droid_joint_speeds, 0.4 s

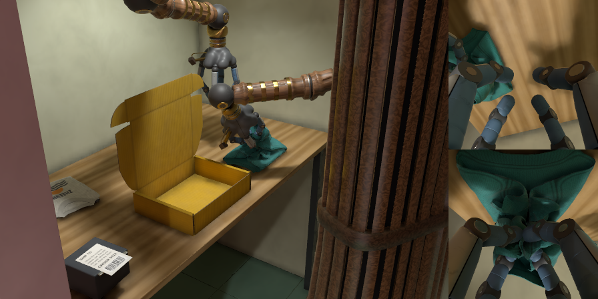R joints -7 24 -65 75 -11 -112 80, 531 34 91, 31 -58 -76, 88 -14 46, 8, tips 0 -14 174, 13 -1 173, 0 14 174, -14 0 174. L joints 30 73 -107 88 73 -74 -63, 686 87 218, 0 0 -100, 60 80 0, 44, tips 0 32 179, 32 0 179, 0 -32 179, -31 0 179. Torso joints 595. Base. Camera -875 864 829, 80 -41 -43, -46 -89 -1

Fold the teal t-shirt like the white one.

[-0.08, 0.02, 0.00, -0.08, 0.00, 0.01, 0.05, 1.00, 0.000, 0.000, 0.000, 0.000, 0.000, 0.000, 0.000, 0.000, 0.000, 0.000, 0.000, 0.000, 0.00, 0.00, 0.00, 0.00, 0.00, 0.00, 0.00, 0.77, 0.000, 0.000, 0.000, 0.000, 0.000, 0.000, 0.000, 0.000, 0.000, 0.000, 0.000, 0.000, 0.000, 0.000, 0.000, 0.000]
